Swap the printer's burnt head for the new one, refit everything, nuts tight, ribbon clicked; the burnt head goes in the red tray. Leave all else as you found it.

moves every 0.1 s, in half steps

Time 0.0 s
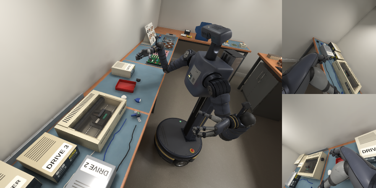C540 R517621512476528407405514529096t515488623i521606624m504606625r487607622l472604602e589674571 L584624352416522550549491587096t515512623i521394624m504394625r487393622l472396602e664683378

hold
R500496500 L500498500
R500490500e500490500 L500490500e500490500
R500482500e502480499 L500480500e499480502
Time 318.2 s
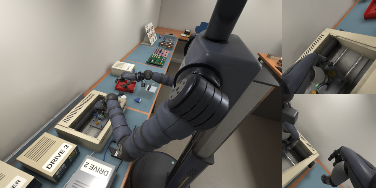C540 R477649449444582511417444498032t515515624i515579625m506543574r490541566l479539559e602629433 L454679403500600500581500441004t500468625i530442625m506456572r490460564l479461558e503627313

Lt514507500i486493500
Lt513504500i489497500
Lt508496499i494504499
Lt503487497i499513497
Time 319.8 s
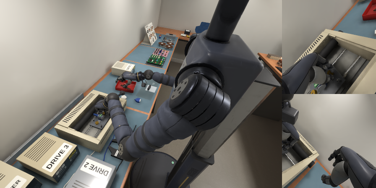C540 R477649449444582511418443498032t515515624i515579625m506543574r490541566l479539559e602629433 L456678404500600500581500441000t512467626i525450624m506456572r490460564l479461558e503627313

Lt489499498i506493501
Lt488500498i506492501
Lt494502498i502490501
Lt505507500i494491501
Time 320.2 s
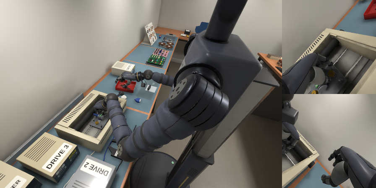C540 R477649449444582511417444498032t515515624i515579625m506543574r490541566l479539559e602629433 L454679403500600500581500441003t501467625i530442625m506456572r490460564l479461558e503627313

Lt512508500i488492500
Lt512506500i488495500
Lt499499500i500500501
R500500500 Lt503499499i496498500m500500502r500500501l500500501
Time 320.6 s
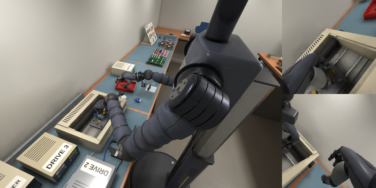C540 R477649449444582511417444498032t515514624i515579625m506543574r490541566l479539559e602629433 L454678403500600500581500441014t512474625i518434625m506456572r490460564l479461558e503627313

Lt503499499r500500502
L500498500t505502499i495497499
L500488500t502511500i498490500
L501470497500502500500t500518500i499482500
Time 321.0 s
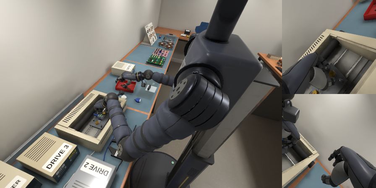C540 R477649449444582511417444498032t515515624i515579625m506543574r490541566l479539559e602629433 L454677403500600500580500441022t515479624i515428625m506456574r490460566l479461559e503627313

L507440489501510502500t500520500i499480500
R499500498 L513416481501520502500i500486500e469488461
L525408465500538500500
L536416449498554501500
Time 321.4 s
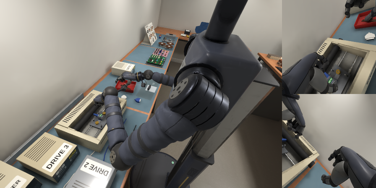C540 R477649449444582510417444498032t515515624i515579625m506543574r490541566l479539559e602629433 L458659398498600500566501425047t515495624i515410625m506456574r490460566l479461559e497624304

L545444438498562501500
L552474431499566503500
L558492423499568503500
L564500415499568503500
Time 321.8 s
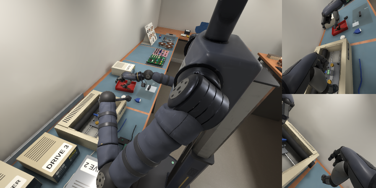C540 R477649449444582510417444498032t515514624i515579625m506543574r490541566l479539559e602629433 L470653382495600500522501402048t515496624i515410625m506456574r490460566l479461559e491617283

L571502405500566506500
L575504397500562508500
L578512396499552509500
L575524399499540511500
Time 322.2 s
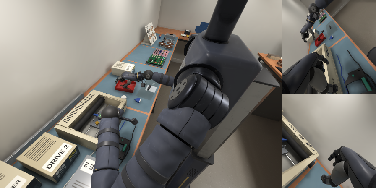C540 R477649448444582510417444498032t515515624i515579625m506543574r490541566l479539559e602629433 L486655360488599503480501402048t515496624i515410625m506456574r490460566l479461559e494606260

L564552417500526508500
L547580437500516506500
L531592459499508504500
L518584476501504504500
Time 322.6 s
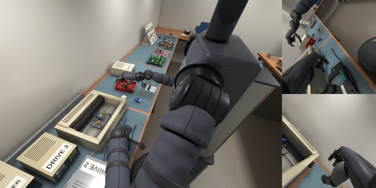C540 R477649448444582511417444498032t515515624i515579625m506543574r490541566l479539559e602629433 L495669348484599505469500405048t515496624i515410625m506456574r490460566l479461559e502601248

L509558489
L503532495500502500500
L501514497
hold
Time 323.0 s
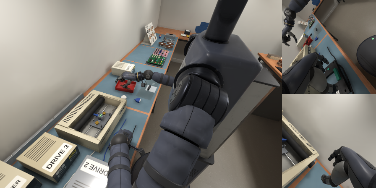C540 R477649448444582511417444498032t515515624i515579625m506543574r490541566l479539559e602629433 L496678347483598506468500405048t515496624i515410625m506456574r490460566l479461559e504602248

L500500500
hold
L500502500t500494500i500504500
L500510500t500493500
L500522500i500505500
L500528500t500495500i500505500
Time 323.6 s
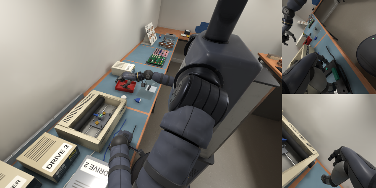C540 R477649448444582511417444498032t515515624i515579625m506543574r490541566l479539559e602629433 L496681346484598506468500405039t515490624i515415625m506456574r490460566l479461559e504603249

L500530500t500496500i500505500
L500526500i500505500
L500520500t500497500i500505500
Lt501497500i500505500
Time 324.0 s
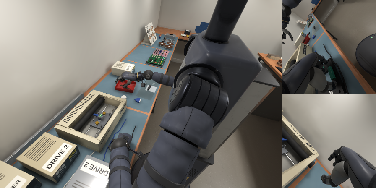C540 R477649448444582511417444498032t515514624i515579625m506543574r490541566l479539559e602629433 L496686347484598506468500405032t515486624i515421625m506456574r490460566l479461559e504605251

Lt501497500i500505500
Lt500496500i500505500
Lt500496500i500505500
Lt500496500i500505500
Lt500501500i500506500
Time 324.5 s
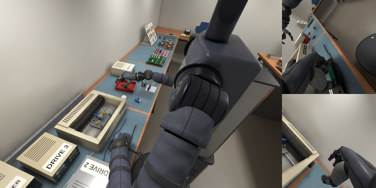C540 R477649448444582511417444498032t515515624i515579625m506543574r490541566l479539559e602629433 L496686347484598506468500405027t515482624i515426626m506456574r490460566l479461559e504605251

L500502500t500495500i501507499r500500499
Lt501487498i502513497m500500497r500500497l500500498
L500500500t501479496i502517496
L500486500m500500497r500500497l501500497
L500468500t502479496i502518496m500500497r500500497
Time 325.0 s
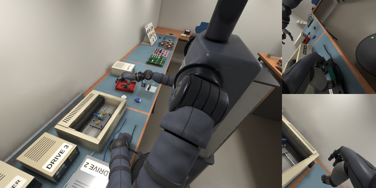C540 R477649448444582511417444498032t515514624i515579625m506543574r490541566l479539559e602629433 L496685347484598506468500405025t515481624i515428625m506456571r490460563l479461557e504605250

L500446500m500500497l501499498
L500428500m500500497r500500497l500500498
L500420500
L500418500i502519495m500500497r500500497l500500498
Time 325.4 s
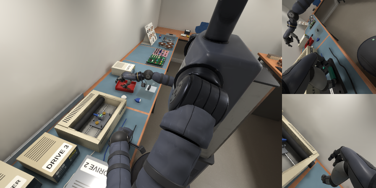C540 R477649448444582511417444498032t515515624i515579625m506543574r490541566l479539559e602629433 L496671346483598506468500405024t515481624i515427626m506456568r490460560l479460554e503600247

L494420508
L485424519501500502500m500500497r500499498l500499498
L464436545
L441450573501500502500t501481496m500499498r500499498l500499498
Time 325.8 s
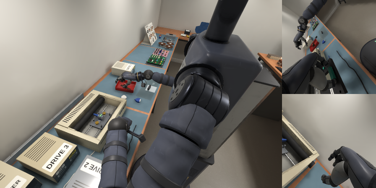C540 R477649448444582511417444498032t515514624i515579625m506543574r490541566l479539559e602629433 L492654351482598506468500405024t516481624i515428625m506456564r490459558l479459552e498597248

L424466593501500504500
L418476601502500506500
L419490603502500506500m500500499r499498499
L420506600502500506500
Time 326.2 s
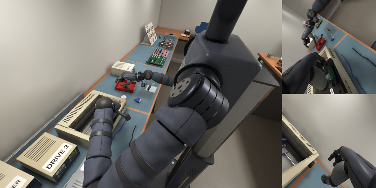C540 R477649449444582511417444498032t515514624i515579625m506543574r490541566l479539559e602629433 L476649370480598507468500405025t516481624i515428625m506455563r490459556l478459551e486606269

L427522590504500505500
L438538576504500505500
L459554549
L481564521
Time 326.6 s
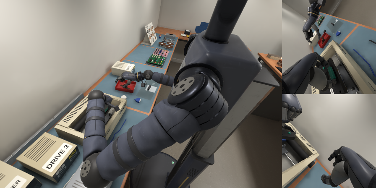C540 R477649449444582511417444498032t515515624i515579625m506543574r490541566l479539559e602629433 L461657390477597508468500405025t516481624i515428625m506455563r490457556l478459551e481610287

L495556504
L502538499
L501518497
hold
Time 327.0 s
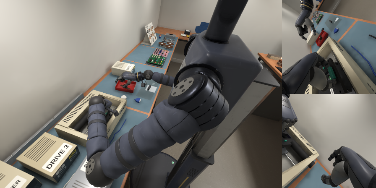C540 R477649448444582511417444498032t515515624i515579625m506543574r490541566l479539559e602629433 L460665390477597509468501405025t516481624i515428625m506455563r490457556l478459551e483612289

L500502500
hold
Lt500480495l500499500
L501504497499500503500
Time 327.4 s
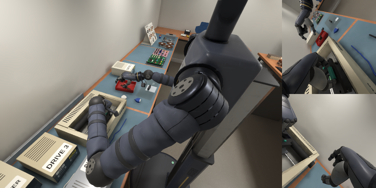C540 R477649449444582511417444498032t515514624i515579625m506543574r490541566l479539559e602629433 L460666390476597509468501405025t515481624i515428625m506455563r490457556l478459551e483612289

L501508497
L502512499
L500514500498502501500
L499514498
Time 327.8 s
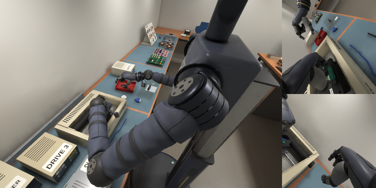C540 R477649449444582511417444498032t515515624i515579625m506543574r490541566l479539559e602629433 L460668390475597508467499406025t515481624i515428625m506455563r490457556l478458551e484613289

L500512500501500502500
L502512499
L500508500
L500504500
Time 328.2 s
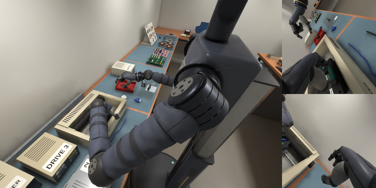C540 R477649448444582511417444498032t515514624i515579625m506543574r490541566l479539559e602629433 L460671390475596508467499406025t515481624i515428625m506455563r490457556l478458551e484613289

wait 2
Lt500490498i501510498
Lt501500500i500501500
Lt500501500i500498500
Lt500502500i500497500
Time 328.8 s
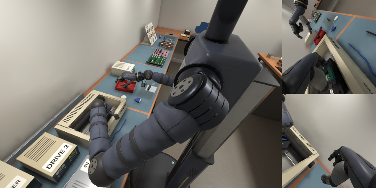C540 R477649448444582511417444498032t515515624i515579625m506543574r490541566l479539559e602629433 L460671390475596508467499406027t515483624i514427625m506455563r490457556l478458551e485613289

Lt500503500i501496500
Lt500504500i501495500m500501503r500501502l500501501
Lt500502500i501495500m500501507r501503503l501502504
Li500495500m500501509r500502506l500501503
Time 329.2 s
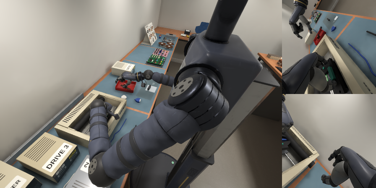C540 R477649448444582511417444498032t515514624i515579625m506543574r490541566l479539559e602629433 L460671390475596508467499406032t515486624i515423625m506456565r490458557l478459552e485613289

Lt500499500i500496500r500501504l501502505
L500500500m500500505l500500503
Li501498500r500499504l500500503
L500498500l500500502
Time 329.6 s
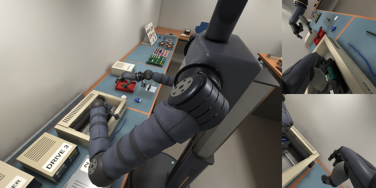C540 R477649448444582511417444498032t515515624i515579625m506543574r490541566l479539559e602629433 L460671390475596508467499406032t515485624i515419625m506457573r490459562l478460557e485613289

L494496502499500498500i501500500r500500502
L485498505498498494500i500501500r500500502
L475500506497498490500i499502500r500501501l501500501
L470500505496498489500m500500501
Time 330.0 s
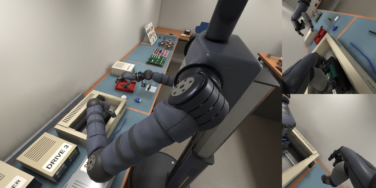C540 R477649449444582511417444498032t515515624i515579625m506543574r490541566l479539559e602629433 L456671390480598506468499405032t515485624i515420625m506457574r490459565l478460559e483612292

L476504505499498490500
L489510504i500501500l500501501
L496514499
L499522498
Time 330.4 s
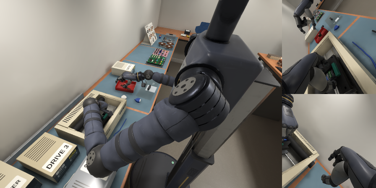C540 R477649448444582511418443498032t515515624i515579625m506543574r490541566l479539559e602629433 L454671391483598506469500405032t515486624i515421625m506457575r490460566l478461560e482612294

L499526498
L499530496497500499500
L497532497i501499501
Lt501497501
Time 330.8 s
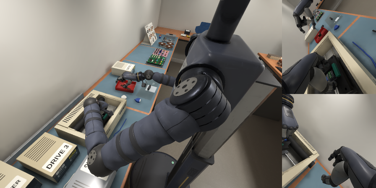C540 R478649448443582511418443498032t515514624i515579625m506543574r490541566l479539559e602629433 L455671392483598506469500405033t515488624i515423625m506457575r490460566l478461560e482612295

hold
Lt500495501
Li500497501
R501502510502498499500t500492500i500508500 L498526494t500495500
R515502522508492500500t500483500i500517500 L498516494t500494500
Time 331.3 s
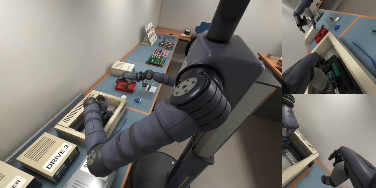C540 R479649449443582511418443496037t515511624i515583626m506543574r490541566l479539559e603628434 L454671391483598505469500405032t515486625i515422626m506457575r490460566l478461560e481612295

R534504535516484499500t500478500i500522499e545448582 L498498494i500497501
R551506549522476497500e556414619 L499476498
R562504556524474497500e549376644 L500452500t500500499
R565506555524474497500e528346650 L500442494503498501500t500502499i500501499
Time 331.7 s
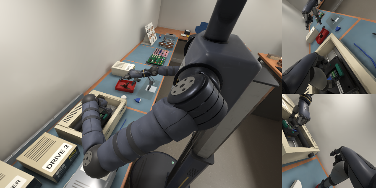C540 R488650459443581515419447475066t515492624i515602625m506543574r490541566l479539559e613610458 L454666391483598505469500405029t515482625i515419626m506457575r490460566l478461560e480610293

R563510554526474496500e501334636 L498442486503494501500t500503500i500502499
R561514554526474496500e480346605 L495442483504490501500
R565518561528472495500e468358579 L490440468508482504500
R581524571532464494500e462374558 L486440442513466508500
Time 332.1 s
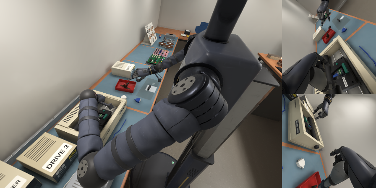C540 R504653474441579519427459446066t515491624i515602625m506543574r490541566l479539559e611577482 L452651385480598508481504402031t515485625i515421626m506457575r490460566l478461560e479607286

R594522580535460491500 L481452420519454509500
R599514582537460491500 L479474406524446509500
R595514581535460491500 L479494398526442511500
R588520579532462490500 L476502396531442511500
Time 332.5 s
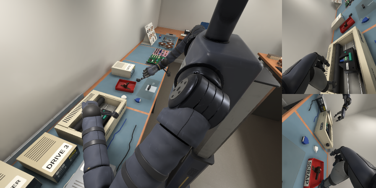C540 R526657492440577522446482418066t515491624i515602625m506543574r490541566l479539559e604557488 L447646365468593515521522405031t515485625i515421626m506457575r490460566l478461560e492607263

R576544570529466491500 L474504397533442511500
R562574558523474493500 L475504399534444508500
R547592542517482495500 L477506400535446506500
R531592526511488496500 L478512402535448506500
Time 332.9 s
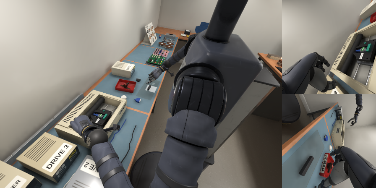C540 R539673503439576523462497408066t515491624i515602625m506543574r490541566l479539559e608569485 L441645343455586524554547430031t515485625i515421626m506457575r490460566l478461560e518611250

R516574512507494496500 L479520414529456506500
R503544503503498497500 L483524438520470502500
R498520501 L489520466511482501500
R498508501 L496510487
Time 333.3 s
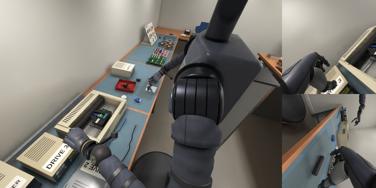C540 R540682504440577523464500407066t515491624i515602625m506543574r490541566l479539559e608582482 L438649332449582526565556449031t515485625i515421626m506457575r490460566l478461560e537618254

hold
hold
hold
hold
R499508498500498500500t500505500i500493501
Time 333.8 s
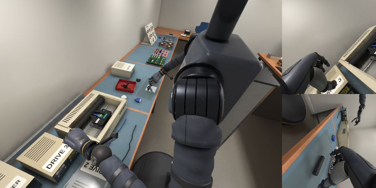C540 R540682504440577523464500407066t515491624i515602625m506543574r490541566l479539559e607582482 L438649332449582525565556449031t515485625i515421626m506457575r490460566l478461560e538618254

R501518497i500492501
R501526497500498500500t500505500
R501528497t500505500i500496500
R499524498t500505500i500496500
